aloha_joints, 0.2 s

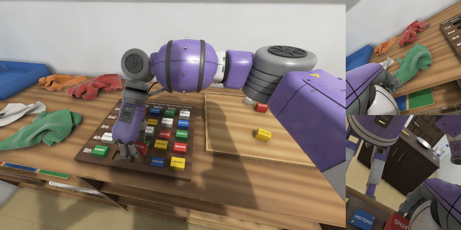R joints 124 17 -92 90 127 -81 -83, 405 51 885, 1 2 -100, -88 47 0, 25, tips 14 25 124, 24 65 126, 6 66 125, -10 43 56. L joints 7 57 78 125 84 -107 2, 300 474 993, 0 0 -100, -100 0 0, 96, tips 15 12 123, 21 -106 124, 4 -106 125, -13 -107 122. Torso joints 326. Base. Head -10 44. Camera 194 -14 1210, 70 -13 -70, -18 -98 0
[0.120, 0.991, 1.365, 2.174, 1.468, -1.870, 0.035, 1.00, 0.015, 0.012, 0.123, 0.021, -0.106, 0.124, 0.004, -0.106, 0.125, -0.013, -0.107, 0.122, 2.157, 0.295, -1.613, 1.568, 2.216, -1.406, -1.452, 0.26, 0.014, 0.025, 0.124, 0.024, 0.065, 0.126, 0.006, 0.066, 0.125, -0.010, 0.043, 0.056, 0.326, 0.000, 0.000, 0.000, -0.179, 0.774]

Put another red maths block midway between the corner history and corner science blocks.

[0.122, 0.993, 1.367, 2.174, 1.471, -1.872, 0.037, 1.00, 0.015, 0.012, 0.123, 0.021, -0.106, 0.124, 0.004, -0.106, 0.125, -0.013, -0.107, 0.122, 2.124, 0.231, -1.631, 1.527, 2.193, -1.437, -1.541, 0.11, 0.017, 0.040, 0.121, 0.023, 0.056, 0.124, 0.006, 0.061, 0.123, -0.010, 0.043, 0.055, 0.325, 0.000, 0.000, 0.000, -0.178, 0.774]
